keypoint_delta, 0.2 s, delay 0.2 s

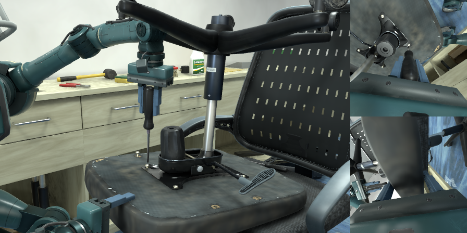R -108 379 686, 61 9 79, -8 100 -5, 73. L -69 181 885, -6 99 12, -92 -10 39, 30. Camera 988, 0 22 98, 100 1 0

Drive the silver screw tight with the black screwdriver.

R500500500498508500501488501 L498499500528504472473494529
